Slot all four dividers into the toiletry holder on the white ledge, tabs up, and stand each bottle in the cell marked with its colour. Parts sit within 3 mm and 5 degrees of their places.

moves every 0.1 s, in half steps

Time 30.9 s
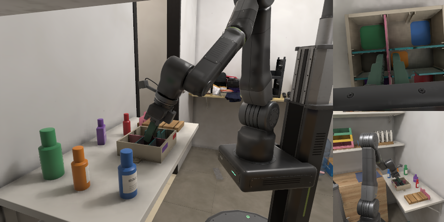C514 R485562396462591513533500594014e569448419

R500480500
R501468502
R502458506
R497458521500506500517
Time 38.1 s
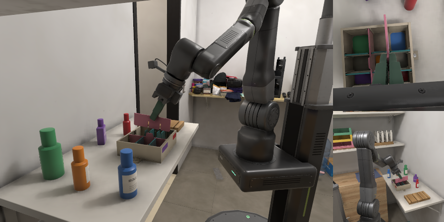C514 R488548406455588516533500594003e582444431

R501520502
R501518502
R504512499499500498500
R506508498
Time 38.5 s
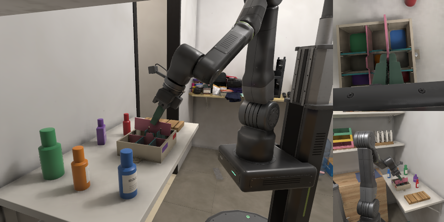C514 R489551406455588515533500595003e581445429

R504506499498500494500
R500510500496500491500
R498516501496500491500
R498520501497500492500
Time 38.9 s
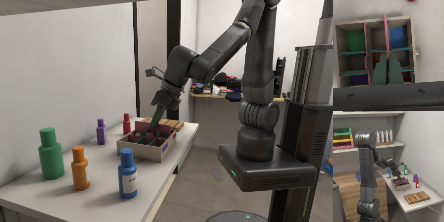C514 R489554406460590514533500595003e578445428

R498524501
R500526500
R500526500
R500522500
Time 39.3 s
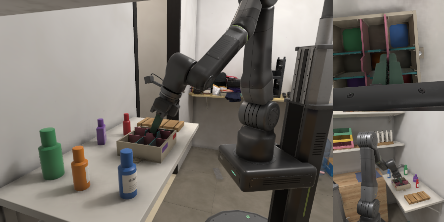C514 R488559406461591513533500594003e575446426

R500516500
R500510500
R500506500
hold
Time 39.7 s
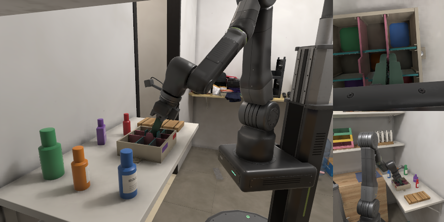C514 R488562406462591513533500594003e573446424

hold
R500498500500500500511
hold
hold
hold
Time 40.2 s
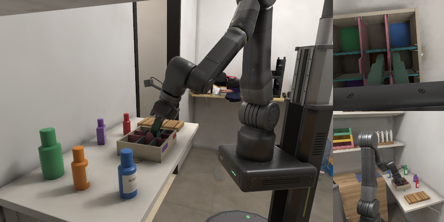C514 R488562406462591513533500594014e573446424

R501498502
R503488501
R501476502
R499462503
